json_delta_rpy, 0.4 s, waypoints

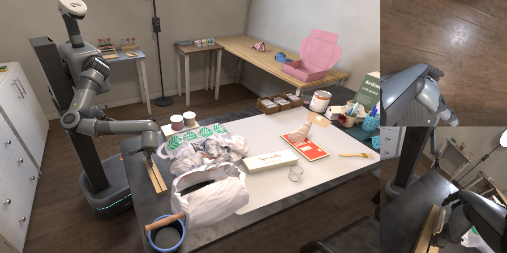R 109 -556 795, 4 -1 -100, 34 94 1, 53, tips 17 -1 123, 28 93 125, 6 44 75, -13 40 66. L 212 236 502, 63 -66 -41, 11 -45 89, 96, tips 17 13 122, 29 -106 123, 6 -107 125, -18 -107 121. Base. Camera -203 -1311 1570, 49 64 -59, 79 -62 -1

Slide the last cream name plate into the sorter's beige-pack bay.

{"right": {"position": {"x": 1.1, "y": 1.8, "z": -2.1}, "grip": 0.42, "thumb": {"thumb_x": 0.1, "thumb_y": 10.4, "thumb_z": 0.0}, "index": {"index_x": -0.5, "index_y": -10.1, "index_z": 0.0}, "middle": {"middle_x": 0.0, "middle_y": 0.1, "middle_z": -0.3}, "ring": {"ring_x": -0.1, "ring_y": 0.0, "ring_z": -0.6}}, "left": {"position": {"x": 0.2, "y": 0.0, "z": -0.3}, "middle": {"middle_x": 0.0, "middle_y": 0.1, "middle_z": 0.0}}, "base": {"forward": 0.1, "left": 0.0, "turn_left": 0.0}}
